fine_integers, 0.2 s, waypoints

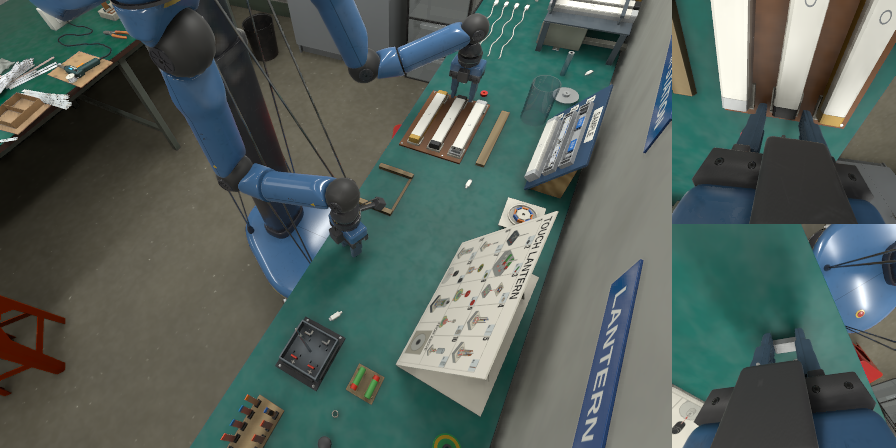R 360 -201 19, 0 0 -100, -92 40 0, 32. L 421 450 34, 0 0 -100, -100 0 0, 48. Base. Camera 670 -611 908, -36 42 -83, 86 49 -12
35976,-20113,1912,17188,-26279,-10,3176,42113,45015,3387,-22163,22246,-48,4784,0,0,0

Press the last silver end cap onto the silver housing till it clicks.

35987,-20109,2286,17188,-26279,-8,2190,41943,45427,4808,-22158,22241,-49,8784,-4,5,2
